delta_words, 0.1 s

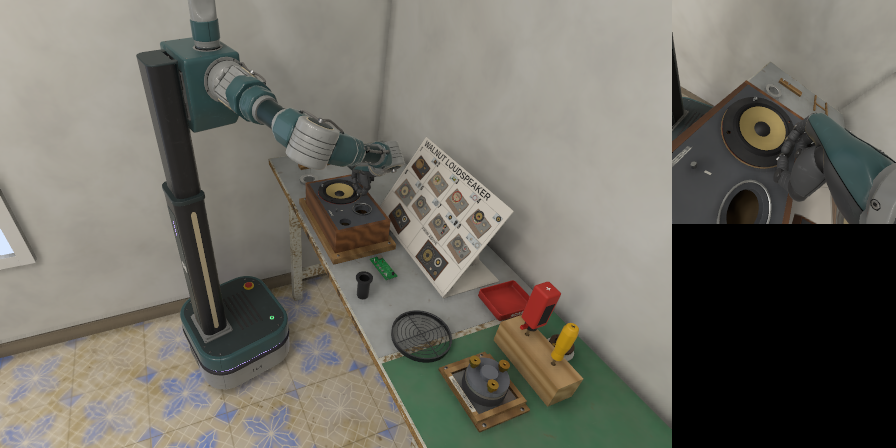R 97 785 1165, -10 99 2, -36 -6 93, 0, tips 18 35 106, 19 54 108, 7 44 64, -10 42 57, -22 41 52. Base. Camera 898, 2 62 79, 100 -3 0

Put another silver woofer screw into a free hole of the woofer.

R down 2t500505498i500496498m500500500r500500500l500500500 B500500500
